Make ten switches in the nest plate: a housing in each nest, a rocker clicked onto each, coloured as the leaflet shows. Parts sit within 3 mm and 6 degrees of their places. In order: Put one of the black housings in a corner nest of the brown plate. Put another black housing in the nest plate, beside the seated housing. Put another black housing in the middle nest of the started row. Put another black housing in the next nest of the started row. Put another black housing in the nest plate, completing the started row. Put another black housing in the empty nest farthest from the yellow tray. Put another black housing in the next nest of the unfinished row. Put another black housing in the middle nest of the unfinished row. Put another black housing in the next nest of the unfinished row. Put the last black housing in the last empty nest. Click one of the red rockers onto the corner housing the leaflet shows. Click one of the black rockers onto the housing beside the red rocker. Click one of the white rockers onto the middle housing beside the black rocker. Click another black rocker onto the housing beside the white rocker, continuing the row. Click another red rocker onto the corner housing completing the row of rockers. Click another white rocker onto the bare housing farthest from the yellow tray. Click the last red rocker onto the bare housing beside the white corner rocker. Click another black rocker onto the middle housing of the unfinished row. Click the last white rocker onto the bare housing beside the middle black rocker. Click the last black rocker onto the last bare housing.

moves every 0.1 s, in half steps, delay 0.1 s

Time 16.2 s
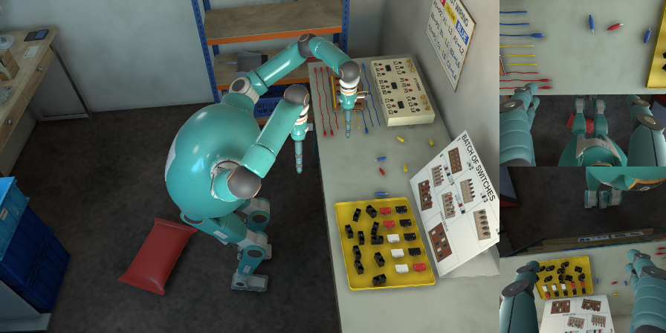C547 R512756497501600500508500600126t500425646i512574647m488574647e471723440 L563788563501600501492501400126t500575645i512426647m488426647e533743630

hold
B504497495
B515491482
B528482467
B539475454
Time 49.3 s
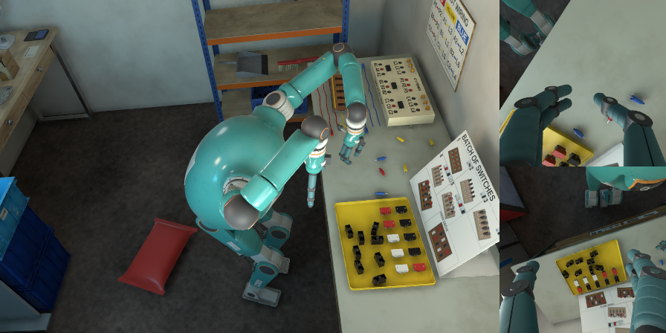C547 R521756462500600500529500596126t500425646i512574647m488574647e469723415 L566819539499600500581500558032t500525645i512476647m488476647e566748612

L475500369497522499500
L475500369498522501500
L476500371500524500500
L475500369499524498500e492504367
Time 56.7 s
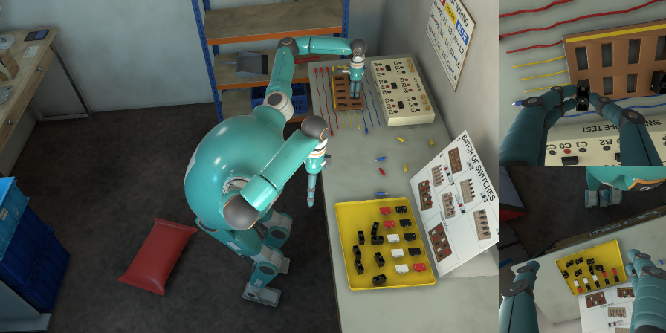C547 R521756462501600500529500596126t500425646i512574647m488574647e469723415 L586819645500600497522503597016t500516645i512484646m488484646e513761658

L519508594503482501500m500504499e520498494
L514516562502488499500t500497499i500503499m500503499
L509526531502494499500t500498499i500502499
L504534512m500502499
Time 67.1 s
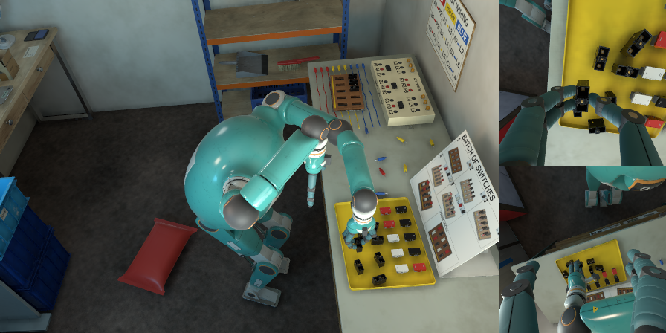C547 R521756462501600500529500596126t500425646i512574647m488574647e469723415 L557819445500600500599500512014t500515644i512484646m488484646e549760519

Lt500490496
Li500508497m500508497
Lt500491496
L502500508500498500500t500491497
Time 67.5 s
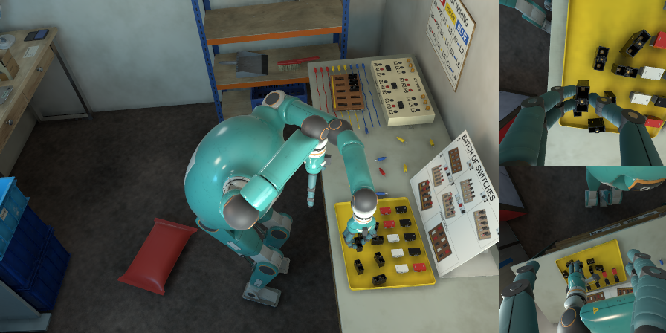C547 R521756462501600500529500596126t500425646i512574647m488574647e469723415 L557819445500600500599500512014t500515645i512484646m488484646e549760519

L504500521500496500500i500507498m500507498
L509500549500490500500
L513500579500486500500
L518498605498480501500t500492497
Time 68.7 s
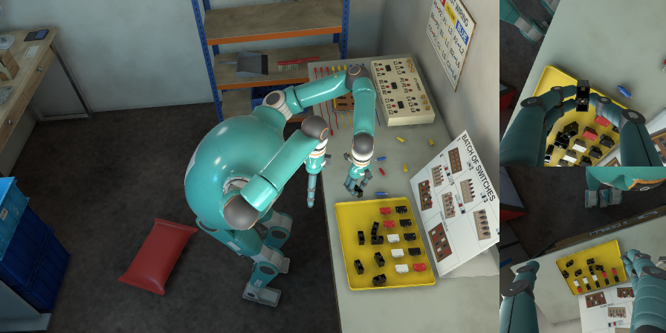C547 R521756462501600500529500596126t500425646i512574647m488574647e469723415 L567818509500600498586501551015t500516645i512484646m488484646e573748584

L524500629503476501500t500491496i500507498m500507498e477492626
L523500628501476502500
L520498627501476502500i500508498m500508498
L521500629503476501500t500491497
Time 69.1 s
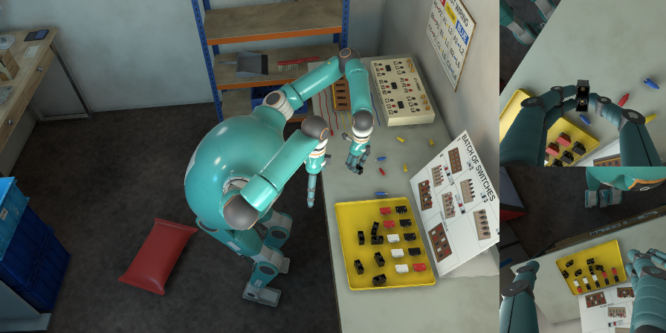C547 R521756462501600500529500596126t500425646i512574647m488574647e469723415 L571819534499600498577502564015t500516645i512484646m488484646e569748605

L521500629503476501500m500508497
L521500629501476502500
L521500629500476500500t500492497i500507498m500507498
L521500629502476499500t500493497i500505498m500505498
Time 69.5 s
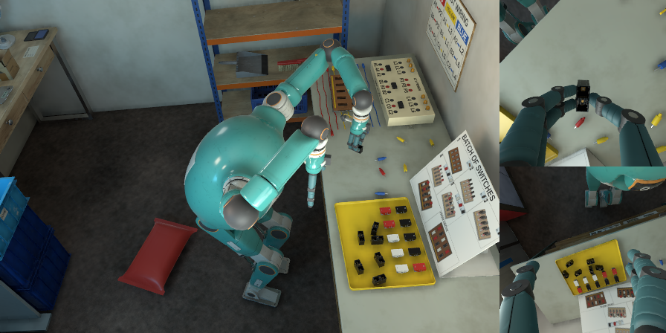C547 R521756462501600500529500596126t500425646i512574647m488574647e469723415 L575819565499600498562502578014t500516645i512484646m488485646e551753636

L521500629502476499500t500494498
L523500628501476502500i500504498m500504498
L521500629501476502500m500504499
L520500627502476499500
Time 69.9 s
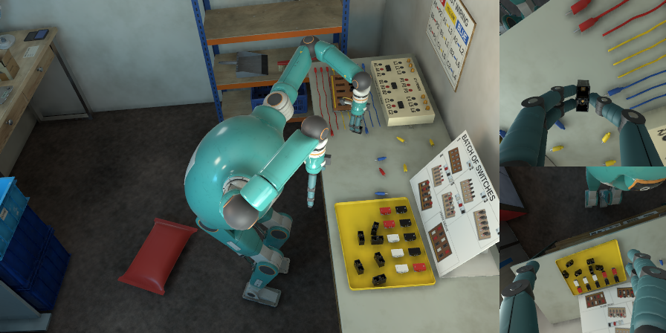C547 R521756462501600500529500596126t500425646i512574647m488574647e469723415 L579819589499600498549503587015t500516645i512484646m488484646e536756648

L521498629502476499500t500493497i500506498m500506498e431518533
L521498629500476500500t500492497e443518525
L521500629500476500500e453514517
L521502629503476501500e463508512
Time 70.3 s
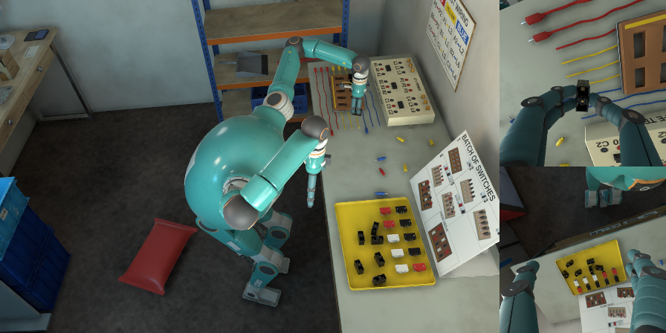C547 R521756462501600500529500596126t500425646i512574647m488574647e469723415 L584818617499600497532503595015t500516645i512484646m488484646e521759655

L520500627503476501500i500507498m500507498e477506507
L520498622502476499500e487504505
L518502614502478499500
L514510589502482499500
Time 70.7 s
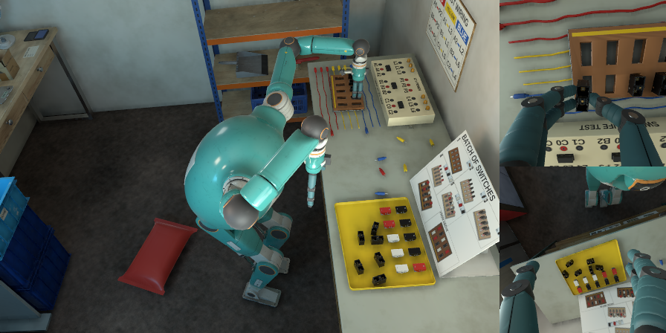C547 R521756462501600500529500596126t500425646i512574647m488574647e469723415 L588819643499600497515503599015t500516645i512484646m488484646e515761657

L511518562502488499500
L507528530t500493498i500506498m500506498
L503532510
L500526500i500505498m500505498
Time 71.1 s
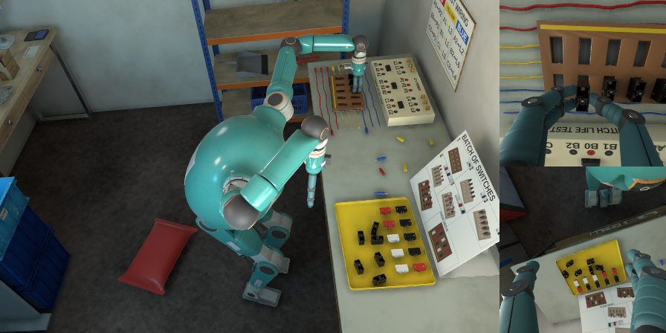C547 R521756462501600500529500596126t500425646i512574647m488574647e469723415 L590823655499600497508503600015t500516645i512484646m488484646e516760657

L499516498t500494498
Li500504499
L502502499t500495498m500504499
hold
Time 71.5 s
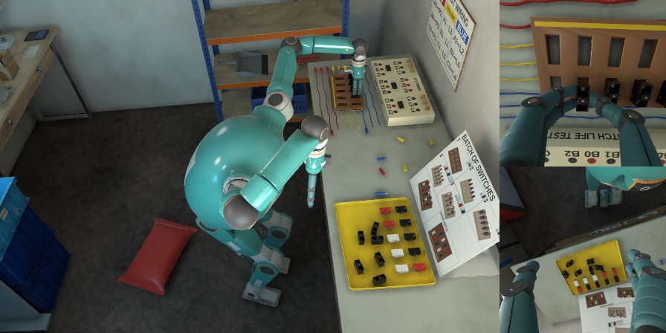C547 R521756462501600500529500596126t500425646i512574647m488574647e469723415 L590826655499600498508503600015t500516645i512484646m488484646e516760657

L500500500
hold
Li500504499
hold
hold
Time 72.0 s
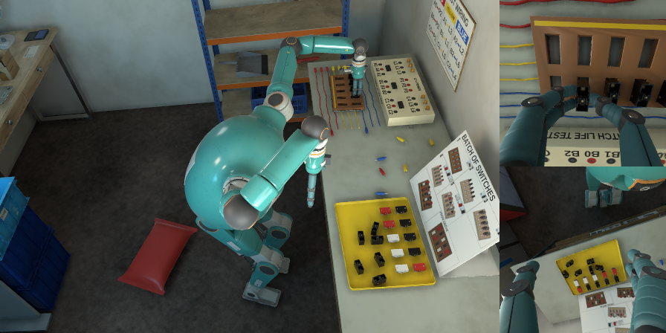C547 R521756462501600500529500596126t500425646i512574647m488574647e469723415 L590826655499600498508502600015t500516645i512484646m488484646e516760657

L500502500500498500500t500492497i500507498m500507498
L500504500502498499500t500486494i500512496m500512496
L498506501t500485493i500512495m500512495
L498508501m500512495
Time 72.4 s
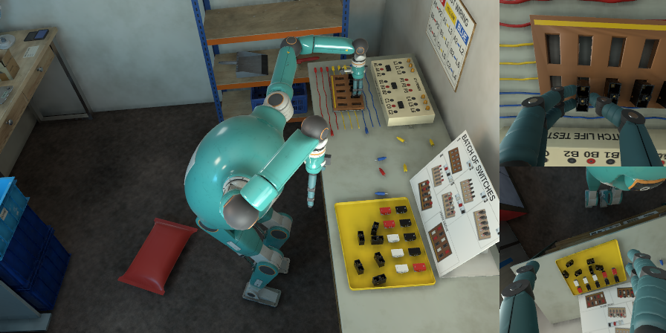C547 R521756462501600500529500596126t500425646i512574647m488574647e469723415 L590827655500600498507502600014t500516645i512485646m488485646e516760657

L500510500t500485494
L500510500
L500510500t500484493i500512495m500512495
L500512500
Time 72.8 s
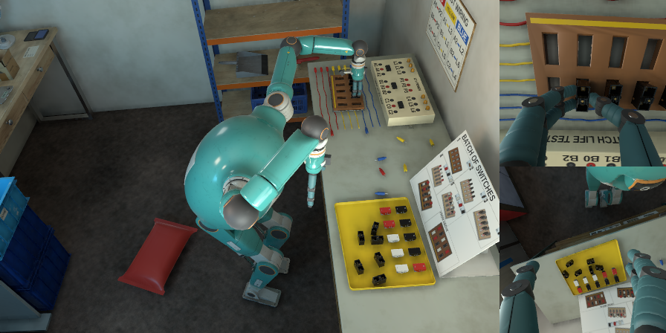C547 R521756462501600500529500596126t500425646i512574647m488574647e469723415 L590828655500600498507502600014t500516645i512485646m488485646e516760657

L500512500502498499500
L500510500
L500506500500500500500
hold
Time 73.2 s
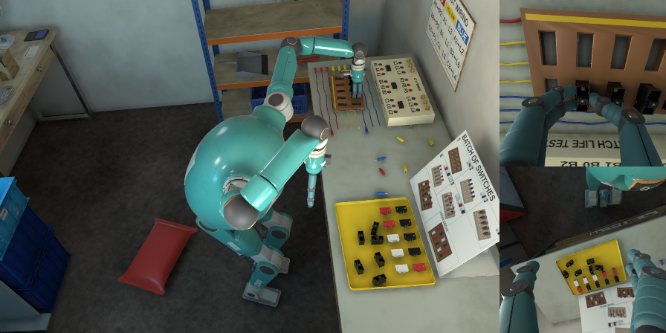C547 R521756462501600500529500596126t500425646i512574647m488574647e469723415 L590831655500600499506501600014t500516645i512485646m488485646e516760657

hold
L500500500t500492497i500506498m500507498
Lt500501500i500501500m500501500
Lt500502500i500499500m500499500
Lt500503500i500497500m500497500
Lt500503500i500496500m500496500
Lt500506500i500494500m500494500
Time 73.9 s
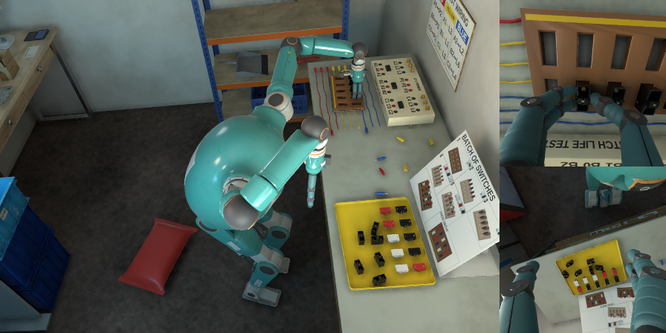C547 R521756462501600500529500596126t500425646i512574647m488574647e469723415 L590831655500600499507501600019t500519645i512483646m488483646e516760657

hold
Lt500502500i500498500m500498500
L500494500t500502500i500497500m500497500
L500484500
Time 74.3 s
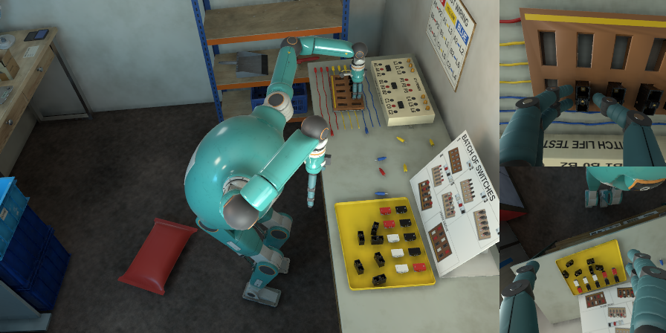C547 R521756462501600500529500596126t500425646i512574647m488574647e469723415 L590831655500600499507501600028t500523645i512478646m488478646e516760657

L501466497e490506503
L500446491499502498500
L497448468500510500500
L496462439501518502500
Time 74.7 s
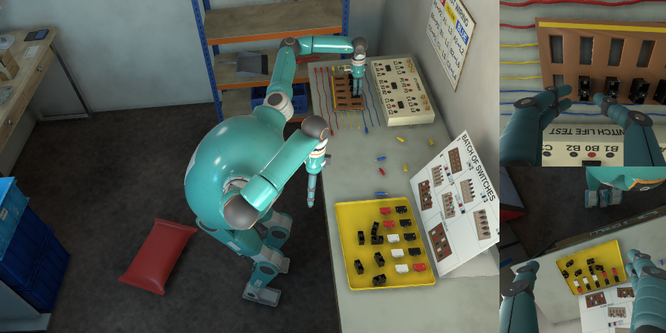C547 R521756462501600500529500596126t500425646i512574647m488574647e469723415 L589821652501600499510501600031t500525645i512476646m488476646e515761657

L496480408500528500500
L493492385500536500500
L492498369500540500500e528498493
L491500368498540501500e541498488
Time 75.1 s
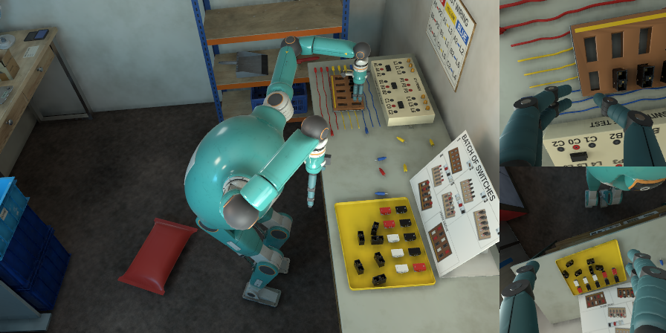C547 R521756462500600500529500596126t500425646i512574647m488574647e469723415 L588818629501600500534500594032t500525645i512476646m488476646e518760656

L490500366498540501500e552494482
L490502366500540500500
L491502365500540500500
L491502368498540501500
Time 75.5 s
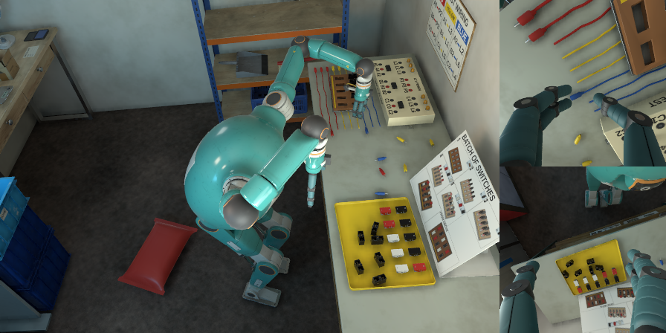C547 R521756462501600500529500596126t500425646i512574647m488574647e469723415 L586819600500600500560500580032t500525645i512476646m488476646e531757651

L491500368498540501500
L491500368498540501500
L490500366498540501500
L491500368500538500500e582480415
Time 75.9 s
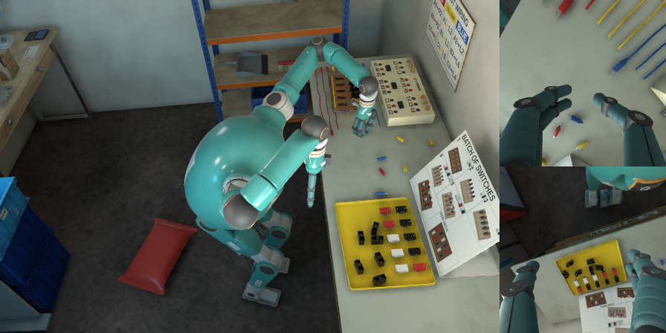C547 R521756462500600500529500596126t500425646i512574647m488574647e469723415 L584819575500600500579500562032t500525645i512476646m488476646e545754641

L491500368499540498500e578478402
L491498368497540499500
L490500366498540501500
L491500365500540500500
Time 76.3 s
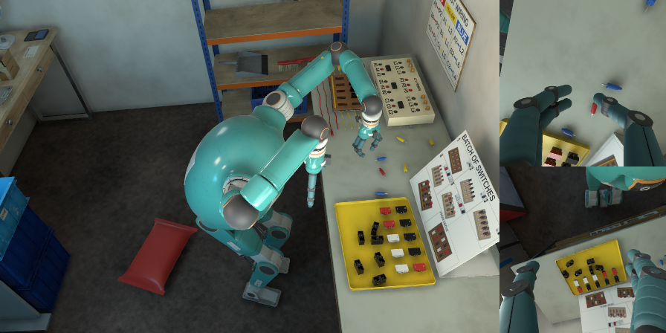C547 R521756462501600500529500596126t500425646i512574647m488574647e469723415 L582818547500600500593500536032t500525645i512476646m488476646e562750621

L491500368499540498500e545496378
L491500368497540499500e534498377
L491500368498540501500e525506377
L491500368498540501500e514506374
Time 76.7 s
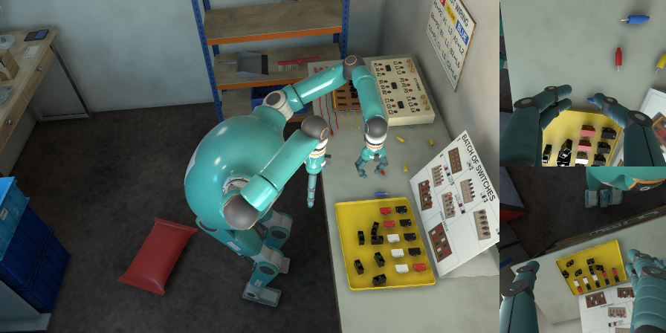C547 R521756462501600500529500596126t500425646i512574647m488574647e469723415 L580818514500600500600500503032t500525645i512476646m488476646e574750587

L492502369499540498500e503510375
L491500368499540498500
L490500370499538498500
L490500375497538499500
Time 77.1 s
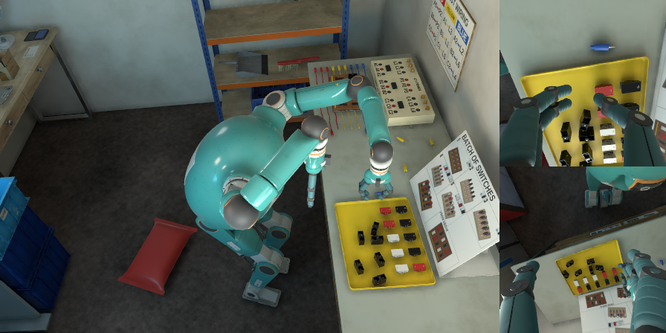C547 R521756462500600500529500596126t500425646i512574647m488574647e469723415 L578819489500600501597501477032t500525645i512476646m488476646e574752566

L493504398497532499500
L496508426499522498500
L499516458499512498500
L500526482499506498500
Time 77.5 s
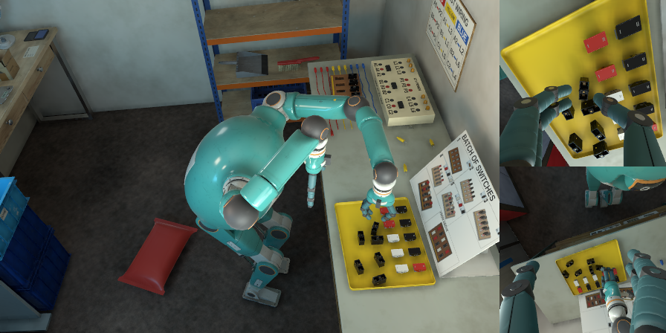C547 R521756462501600500529500596126t500425646i512574647m488574647e469723415 L577820469500600501590501457032t500525645i512476646m488476646e568757544

L503528496
L502520499
L500510500
hold
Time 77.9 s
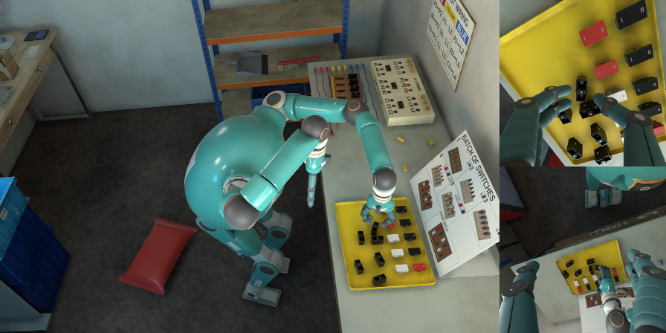C547 R521756462501600500529500596126t500425646i512574647m488574647e469723415 L577824468500600501590500456032t500525645i512476646m488476646e567760541

hold
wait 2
L498504501
L498510501498500501500
L498518501
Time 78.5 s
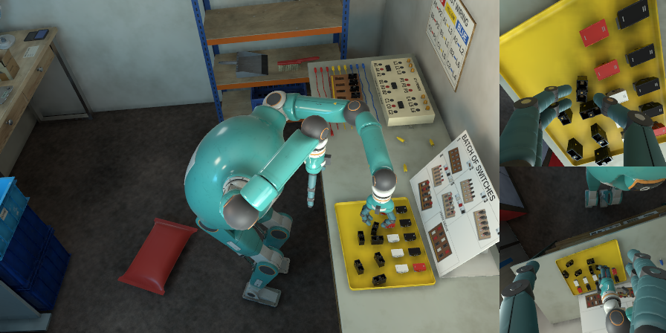C547 R521756462501600500529500596126t500425646i512574647m488574647e469723415 L577826468500600500590500456032t500525645i512476646m488476646e567761542

L500522500
L500522500
L500518500t500496500i500503500m500503500
L498514501i500504500m500504500
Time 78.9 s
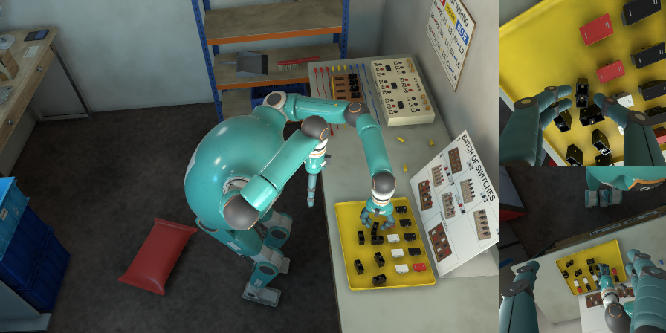C547 R521756462501600500529500596126t500425646i512574647m488574647e469723415 L577830468500600500590500456031t500524645i512476646m488476646e568763542

L500510500t500496500
L500506500t500496500i500504500m500504500
Lt500496500i500504500m500504500
Li500504500m500504500
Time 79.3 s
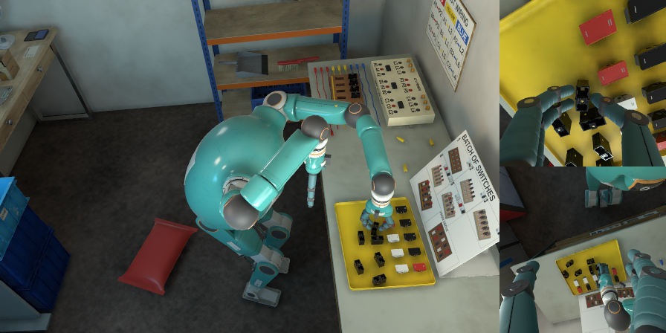C547 R521756462501600500529500596126t500425646i512574647m488574647e469723415 L577831468500600500590500456022t500520645i512480646m488480646e568764542

Li500501500m500502500
L500498500i500502500m500502500
L500492500t500494498i500504499m500504499
L500484500t500487495i500510497m500510497
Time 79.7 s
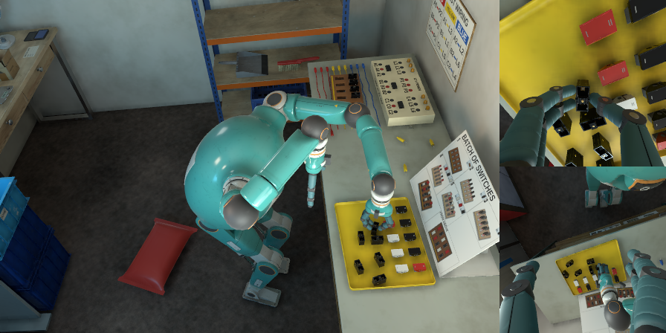C547 R521756462501600500529500596126t500425646i512574647m488574647e469723415 L576831468500600500590500456018t500518645i512483646m488483646e568764542

L500472500t500482492i500513495m500513495
L500462500t500486494i500511496m500511496
L500458500t500487495
L502458499t500489496i500510497m500510497
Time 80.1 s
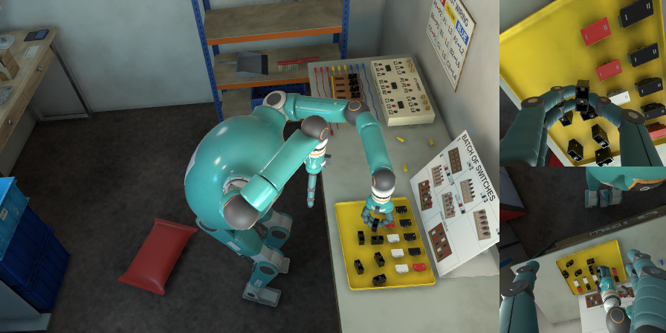C547 R521756462501600500529500596126t500425646i512574647m488574647e469723415 L576825468500600500590500456014t500515644i512484646m488484646e568761542

L502468499t500490496i500509497m500509497
L500480500i500508497
L500490500t500491497i500507498m500507498
Lt500492497
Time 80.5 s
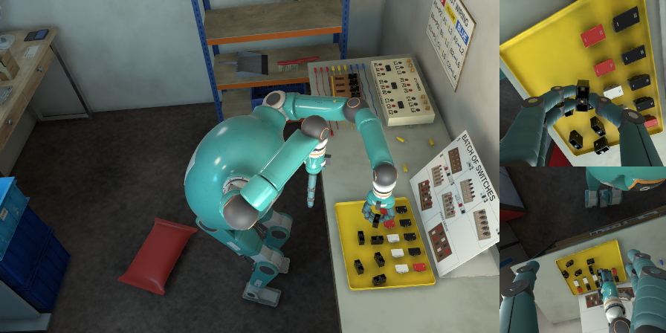C547 R521756462501600500529500596126t500425646i512574647m488574647e469723415 L577819468500600500590500456014t500515645i512484646m488484646e567758542

Li500506498
Lt500493498m500506498
L499500503t500494498i500505498m500505498
L500500509
L501500520500504500500t500495498m500504498
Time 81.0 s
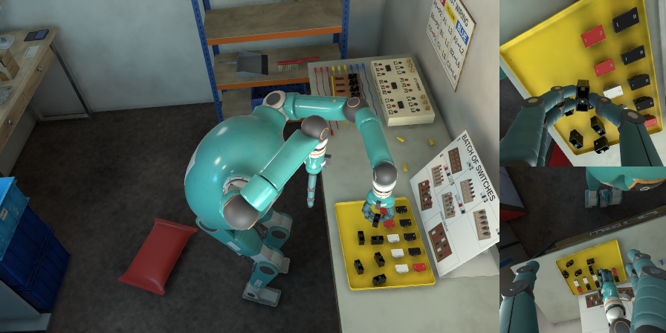C547 R521756462501600500529500596126t500425646i512574647m488574647e469723415 L577819469500600500590500456015t500516645i512484646m488484646e567757543

L503500550500510500500i500504499
L507500584500516500500
L510500612501522502500t500493498i500505499m500505499e532484611
L510500625501524502500t500492497i500506498m500506498e526486621
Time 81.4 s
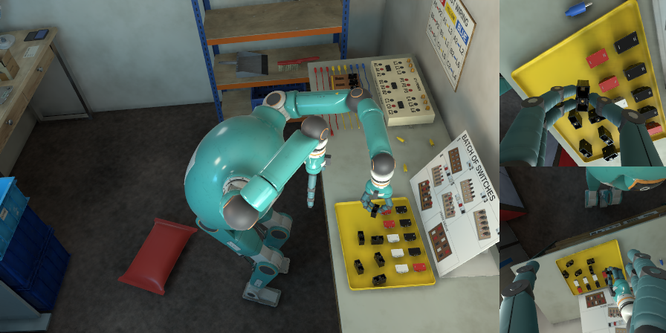C547 R521756462501600500529500596126t500425646i512574647m488574647e469723415 L578819482500600499585499448015t500516645i512484646m488484646e571756553

L508500631503526501500e516488624
L509500632503526501500
L509498632503526501500t500494498
L509500632501526502500i500505498
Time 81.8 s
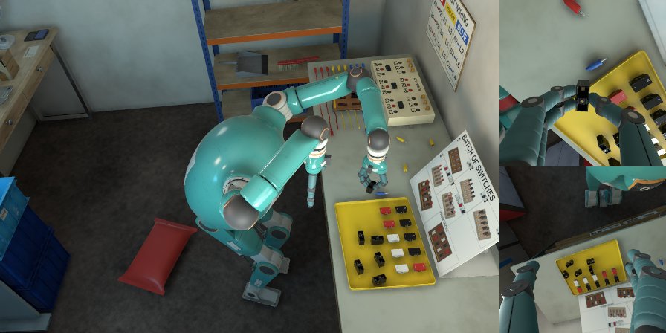C547 R521756462501600500529500596126t500425646i512574647m488574647e469723415 L580819510500600500574500433015t500516645i512484646m488484646e575753580

L509500632501526502500m500505498
L511500631502526499500m500505499e463500625
L511500631502526499500e452498617
L509500632503526501500
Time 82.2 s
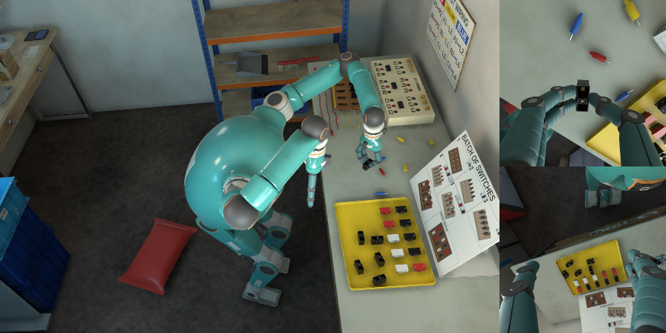C547 R521756462501600500529500596126t500425646i512574647m488574647e469723415 L582819538501600500560500420015t500516645i512484646m488484646e570754608

L509500632501526502500
L511500631501526502500t500495498
L510500634503526501500i500504499m500504498
L509498632502526499500
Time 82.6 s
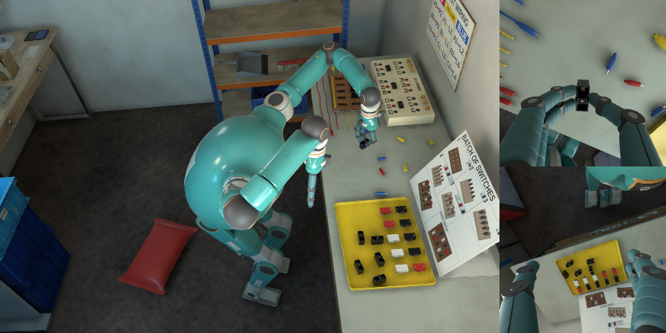C547 R521756462501600500529500596126t500425646i512574647m488574647e469723415 L583819567500600501543501410015t500516645i512484646m488484646e556756632

L509498632502528499500m500504499
L511500631503528501500
L511500631503526501500t500493498i500505499m500505499
L509500632500526500500i500506498m500506498
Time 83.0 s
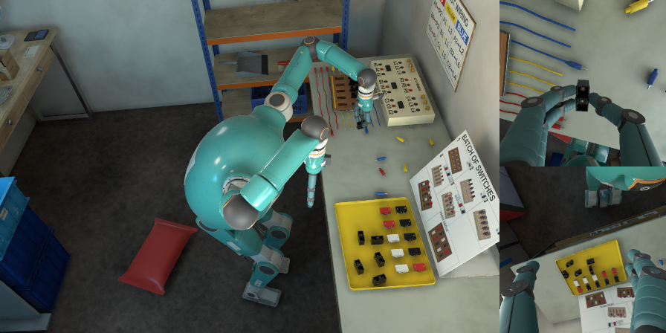C547 R521756462501600500529500596126t500425646i512574647m488574647e469723415 L585819595500600502525502403015t500516645i512484646m488484647e537757647

L509500632500526500500t500494498i500505498e429506532
L508500631502526499500t500495498m500504498
L511500627502526499500t500496499i500503499m500503499
L508502622503526501500t500497499
